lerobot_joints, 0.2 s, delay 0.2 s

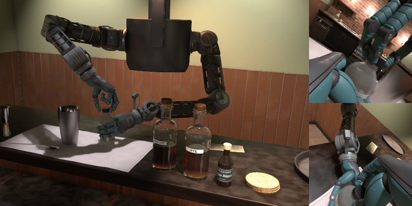R joints 108 44 -120 89 -39 58 107, 539 -164 139, -1 0 -100, -11 99 0, 29, tips 14 24 124, 25 67 126, 7 69 126, -10 43 56. L joints 36 14 -66 89 -6 -22 123, 540 -184 60, 9 -95 -30, -100 -8 -3, 27, tips 15 -23 123, 20 -65 123, 5 -65 123, -12 -72 120. Torso joints 540. Base. Camera 1756 129 513, -96 -8 -27, -9 100 3
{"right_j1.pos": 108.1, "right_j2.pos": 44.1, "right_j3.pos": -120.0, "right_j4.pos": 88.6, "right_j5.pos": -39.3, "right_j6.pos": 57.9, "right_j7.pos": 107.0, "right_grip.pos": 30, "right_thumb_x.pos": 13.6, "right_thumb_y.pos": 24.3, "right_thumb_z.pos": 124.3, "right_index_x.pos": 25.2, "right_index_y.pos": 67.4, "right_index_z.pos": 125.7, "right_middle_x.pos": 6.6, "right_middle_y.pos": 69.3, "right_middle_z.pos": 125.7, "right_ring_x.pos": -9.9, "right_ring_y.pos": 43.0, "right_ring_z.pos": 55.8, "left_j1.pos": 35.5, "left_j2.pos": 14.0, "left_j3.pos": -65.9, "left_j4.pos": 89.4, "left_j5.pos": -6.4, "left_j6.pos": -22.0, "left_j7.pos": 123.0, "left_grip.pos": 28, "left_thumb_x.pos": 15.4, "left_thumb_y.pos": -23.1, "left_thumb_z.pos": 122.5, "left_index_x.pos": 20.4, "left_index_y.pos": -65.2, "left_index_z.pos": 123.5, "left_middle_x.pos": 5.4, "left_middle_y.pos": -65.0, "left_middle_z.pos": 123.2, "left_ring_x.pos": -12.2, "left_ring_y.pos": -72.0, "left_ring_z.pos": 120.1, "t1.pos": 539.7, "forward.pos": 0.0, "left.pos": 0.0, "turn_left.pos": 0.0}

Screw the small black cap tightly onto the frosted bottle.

{"right_j1.pos": 108.2, "right_j2.pos": 44.2, "right_j3.pos": -120.1, "right_j4.pos": 88.7, "right_j5.pos": -39.4, "right_j6.pos": 57.7, "right_j7.pos": 107.2, "right_grip.pos": 47, "right_thumb_x.pos": 14.8, "right_thumb_y.pos": 17.3, "right_thumb_z.pos": 124.0, "right_index_x.pos": 23.4, "right_index_y.pos": 76.8, "right_index_z.pos": 125.0, "right_middle_x.pos": 6.4, "right_middle_y.pos": 76.7, "right_middle_z.pos": 124.9, "right_ring_x.pos": -9.9, "right_ring_y.pos": 41.0, "right_ring_z.pos": 64.6, "left_j1.pos": 35.0, "left_j2.pos": 14.0, "left_j3.pos": -65.6, "left_j4.pos": 89.7, "left_j5.pos": -6.8, "left_j6.pos": -22.3, "left_j7.pos": 123.1, "left_grip.pos": 13, "left_thumb_x.pos": 17.7, "left_thumb_y.pos": -51.6, "left_thumb_z.pos": 114.6, "left_index_x.pos": 20.0, "left_index_y.pos": -47.4, "left_index_z.pos": 118.6, "left_middle_x.pos": 4.7, "left_middle_y.pos": -57.8, "left_middle_z.pos": 120.2, "left_ring_x.pos": -11.8, "left_ring_y.pos": -64.0, "left_ring_z.pos": 118.2, "t1.pos": 539.6, "forward.pos": 0.0, "left.pos": -0.1, "turn_left.pos": 0.0}
